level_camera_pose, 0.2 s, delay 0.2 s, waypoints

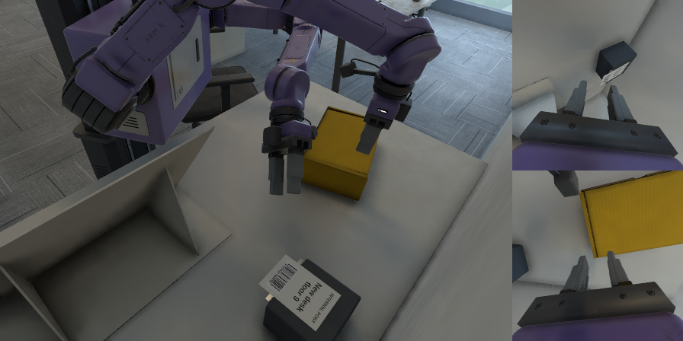R 255 433 544, -6 100 3, 40 0 91, 36. L 80 469 434, -1 59 -81, 56 -66 -49, 40. Base. Camera 596, 4 70 71, 100 -5 0
R564608386494600503540500591036 L520617359499559419556434451040 B500500500

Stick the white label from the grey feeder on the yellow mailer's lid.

R564608386495600504539499592036 L516624338488540409547421460040 B500500501
